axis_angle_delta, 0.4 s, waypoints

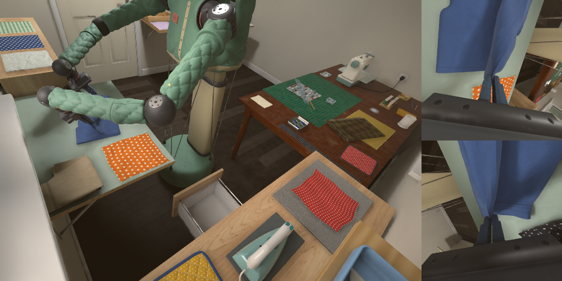R 610 -212 873, -55 6 -83, 83 -9 -56, 5. L 710 92 907, -56 6 -83, -82 9 56, 5. Base. Camera 837 1038 1663, -53 -50 -69, -78 61 16

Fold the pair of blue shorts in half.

right position: 1.5 -0.3 -1.7; rotation: 0.17 0.99 -0.02 3.6; gripper: 0.5
left position: 2.5 -0.3 -3.6; rotation: 0.10 1.00 -0.01 3.5; gripper: 0.5
base: 0.0 0.0 0.0
